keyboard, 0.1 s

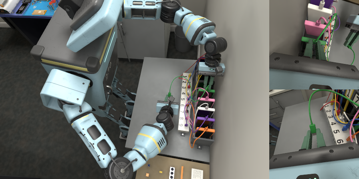R 48 933 443, 17 50 85, 98 -1 -20, 14. L 235 833 441, -10 86 -50, -98 1 20, 11. Base. Camera 1025, -14 87 48, 99 16 0

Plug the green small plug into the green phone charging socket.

R> x14 L> f1 x10
